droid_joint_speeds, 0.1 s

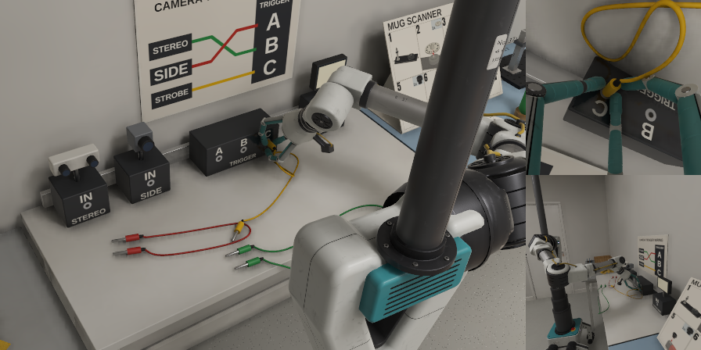R joints 53 53 -56 94 -133 57 124, 705 -257 47, 65 7 -76, -9 100 1, 16, tips 0 -18 200, 13 8 199, -6 7 197. Torso joints 369. Camera -354 414 995, 65 -41 -64, -48 -88 7

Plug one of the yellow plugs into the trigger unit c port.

[-0.01, 0.02, 0.00, 0.06, -0.01, 0.02, 0.03, 0.82, 0.000, -0.016, 0.001, 0.030, 0.012, 0.002, -0.042, 0.017, 0.003, 0.000]
